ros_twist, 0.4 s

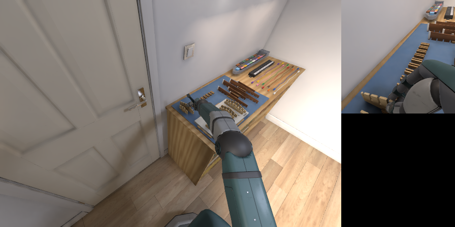R 511 685 885, -20 64 -74, 98 14 -15, 1, tips 15 38 124, 21 53 126, 4 54 125. Base. Head 52 49. Camera -11 235 1562, 41 52 -75, 78 -62 0

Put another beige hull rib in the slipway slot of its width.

twist: {linear: {x: 0.008, y: -0.041, z: 0.129}, angular: {x: -0.01, y: -0.02, z: -0.01}}
gripper: {position: 0.000}
thumb: {thumb_x: 0.000, thumb_y: 0.000, thumb_z: 0.000}
index: {index_x: 0.000, index_y: 0.000, index_z: 0.000}
middle: {middle_x: 0.000, middle_y: 0.000, middle_z: 0.000}
cmd_vel: {linear: {x: 0.000, y: 0.000}, angular: {z: 0.000}}
head: {pan: 0.00, tilt: 0.00}
